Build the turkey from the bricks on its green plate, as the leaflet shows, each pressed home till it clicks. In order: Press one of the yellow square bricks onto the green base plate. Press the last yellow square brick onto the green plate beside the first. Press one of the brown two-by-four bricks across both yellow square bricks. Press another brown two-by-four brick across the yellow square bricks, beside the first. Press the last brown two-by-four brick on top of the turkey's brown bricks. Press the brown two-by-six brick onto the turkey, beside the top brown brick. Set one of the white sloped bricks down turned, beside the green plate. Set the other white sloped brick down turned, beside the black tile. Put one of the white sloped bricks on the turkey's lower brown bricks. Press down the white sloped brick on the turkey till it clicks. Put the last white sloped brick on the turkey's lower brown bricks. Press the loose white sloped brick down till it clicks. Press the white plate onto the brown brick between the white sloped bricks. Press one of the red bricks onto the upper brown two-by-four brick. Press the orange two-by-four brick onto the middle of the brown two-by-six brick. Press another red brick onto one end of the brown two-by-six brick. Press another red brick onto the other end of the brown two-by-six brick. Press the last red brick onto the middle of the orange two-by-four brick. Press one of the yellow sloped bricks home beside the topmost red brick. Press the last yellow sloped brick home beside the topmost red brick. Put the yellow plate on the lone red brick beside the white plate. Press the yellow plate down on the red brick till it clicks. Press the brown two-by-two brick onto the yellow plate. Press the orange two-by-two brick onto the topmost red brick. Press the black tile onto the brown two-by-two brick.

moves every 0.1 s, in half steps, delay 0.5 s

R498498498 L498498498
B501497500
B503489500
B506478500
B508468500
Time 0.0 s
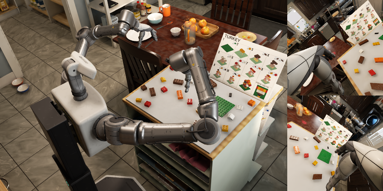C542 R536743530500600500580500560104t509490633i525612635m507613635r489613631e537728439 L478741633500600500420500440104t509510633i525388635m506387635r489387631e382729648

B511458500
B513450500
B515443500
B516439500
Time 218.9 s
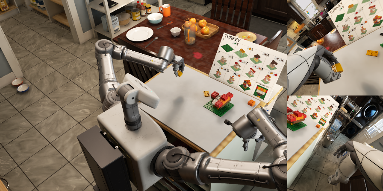C542 R594783464500600500580500560074t511506634i525596635m507596635r489543571e587702367 L524783605499600500438500422026t515470634i526428635m508428635r489454560e418723594

L576498417496578497500t501472490
L576500417498576498500t501472490
L578500418498576498500t501472490
L578498418498576498500t501472490
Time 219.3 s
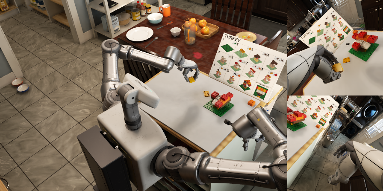C542 R594783464500600500580500560074t511506634i525596635m507596635r489543571e587702367 L540783587499600500405499469026t515470634i526428635m508428635r489454560e427725596

L574498419498574500500t501472490
L563504429498566500500t501472490
L548514442498552498500t501472490
L528528465500532498500t501472490
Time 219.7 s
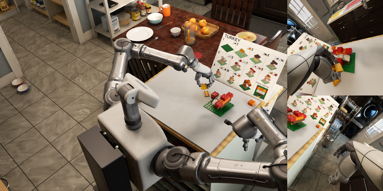C542 R594783464500600500580500560074t511506634i525596635m507596635r489543571e587702367 L557783570500600500403500526026t515470634i526428635m508428635r489454560e444726596

L509538486500514498500t501472490e529524489
L500532498t501472490
L498518500t501472490
L498508500t501472490
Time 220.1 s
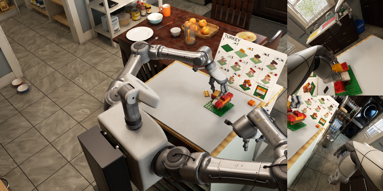C542 R594783464500600500580500560074t511506634i525596635m507596635r489543571e587702367 L573784554499600499429501570026t515470634i526428635m508428635r489454560e468730592

L498502500t501472490
Lt501472490
L496498501t501472490
Lt501472490
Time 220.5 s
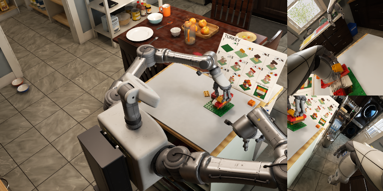C542 R594783464500600500580500560074t511506634i525596635m507596635r489543571e587701367 L576791551500600499437501577026t515470634i526428635m508428635r489454560e476735589

Lt501472490
Lt501472490
Lt501472490
Lt501472490
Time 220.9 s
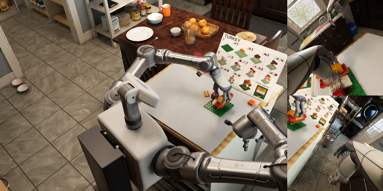C542 R594783464500600500580500560074t511506634i525596635m507596635r489543571e587701367 L576792551500600499436501577026t515470634i526428635m508428635r489454560e476736589

Lt501472490
Lt501472490
Lt501472490
Lt501472490
L496498501t501472490
Lt501472490
L496498499t501472490
Lt501472490
Lt501472490
L498500500502500500500t501472490
L502502500504496501500t501472490
